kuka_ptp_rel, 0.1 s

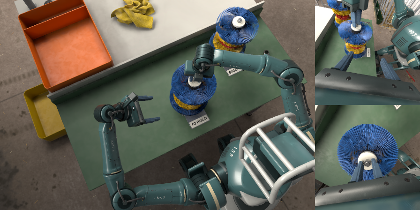R joints 135 -3 -115 62 -39 92 87, 456 42 297, 0 1 -100, -53 -84 -1, 24. L joints 132 66 -109 85 -22 94 -67, 406 267 341, -12 -81 -58, -99 14 0, 79. Torso joints 247. Base. Camera 152 371 1279, 26 -13 -96, -44 -90 0

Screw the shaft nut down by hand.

R: GRIP(34.2)
